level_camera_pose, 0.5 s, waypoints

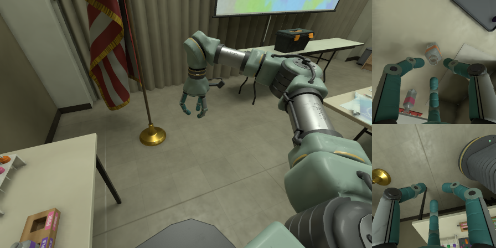R 38 377 531, 0 100 0, -44 0 -90, 35, tips 0 -26 146, 22 13 146, -22 13 146. L -799 526 -134, 0 100 0, 19 0 98, 42, tips 0 29 147, 25 -15 146, -25 -15 146. Base. Camera 660, 0 64 77, 100 0 0
R510594383500600500456500410035t500500500i500500500m500500500 L300631217500600500519500598042t500500500i500500500m500500500 B500500500

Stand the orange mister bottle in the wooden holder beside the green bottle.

Ri501500500m499500500 L300640217500600500519500598031t500494499i494503500m506503500
